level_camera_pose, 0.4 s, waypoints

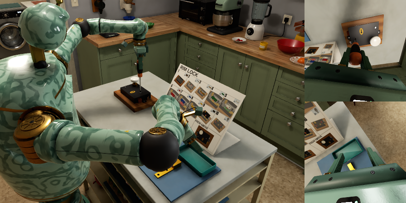R 162 624 738, 56 81 16, 26 1 -97, 70. L -65 559 1302, 0 100 -1, -21 1 98, 28. Base. Camera 797, 0 52 86, 100 0 0
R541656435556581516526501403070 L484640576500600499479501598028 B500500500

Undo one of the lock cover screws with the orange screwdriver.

L484640576500600499413500550000
